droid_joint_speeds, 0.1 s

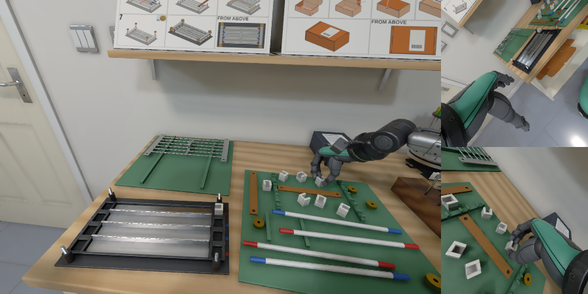R joints 133 71 -123 96 85 -46 21, 619 -366 850, 2 1 -100, 99 11 2, 19, tips 15 30 125, 24 64 125, 7 64 125, -10 40 66, -22 39 59. L joints 111 125 -59 131 124 -83 -18, 305 386 1011, 0 1 -100, -86 50 1, 96, tips 15 12 123, 21 -106 124, 4 -106 125, -13 -107 122, -28 -104 102. Torso joints 137. Base. Head -6 14. Camera 217 -10 1197, 86 -10 -49, -10 -99 3

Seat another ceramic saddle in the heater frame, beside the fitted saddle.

[0.00, 0.00, 0.00, 0.00, 0.00, 0.00, 0.00, 0.97, 0.005, 0.021, -0.009, -0.005, -0.002, -0.009, 0.000, 0.000, 0.000, 0.000, 0.000, 0.000, 0.000, 0.000, 0.000, 0.00, 0.00, 0.00, 0.00, 0.00, 0.00, 0.00, 0.00, 0.000, 0.000, 0.000, 0.000, 0.000, 0.000, 0.000, 0.000, 0.000, 0.000, 0.000, 0.000, 0.000, 0.000, 0.000, 0.000, 0.000, 0.000, 0.00, 0.00, 0.00]
